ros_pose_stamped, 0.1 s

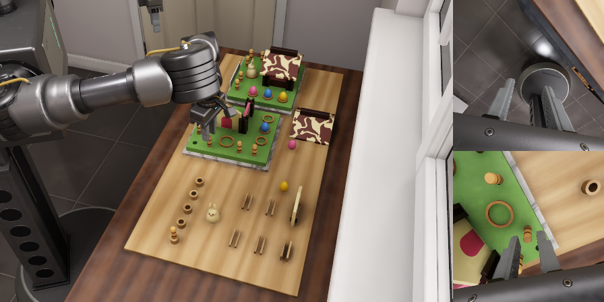R 501 -127 93, 0 0 -100, -69 -72 0, 24. L 410 290 209, 0 0 -100, 6 -100 0, 40. Camera 339 -1046 1006, 16 67 -73, 97 -22 0
right_pose: {position: {x: 0.5009, y: -0.1267, z: 0.0925}, orientation: {x: -0.928, y: 0.372, z: -0.001, w: 0.001}}
right_gripper: {position: 0.0245}
left_pose: {position: {x: 0.4099, y: 0.2901, z: 0.2095}, orientation: {x: 0.999, y: 0.033, z: -0.001, w: 0.000}}
left_gripper: {position: 0.0400}

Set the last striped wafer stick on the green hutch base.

right_pose: {position: {x: 0.4854, y: -0.1547, z: 0.1234}, orientation: {x: -0.928, y: 0.372, z: -0.001, w: 0.001}}
left_pose: {position: {x: 0.4094, y: 0.2900, z: 0.2096}, orientation: {x: 0.999, y: 0.032, z: -0.001, w: 0.000}}
